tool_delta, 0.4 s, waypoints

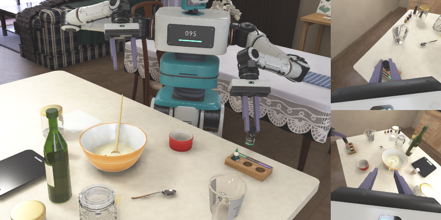R -129 476 1346, 15 71 -69, -98 0 -22, 60. L 307 596 1116, 1 72 -70, -100 0 -2, 22. Base. Camera 749, 2 44 90, 100 -4 0

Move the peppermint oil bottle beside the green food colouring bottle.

R500500500 L484500540500501500495 B500500500
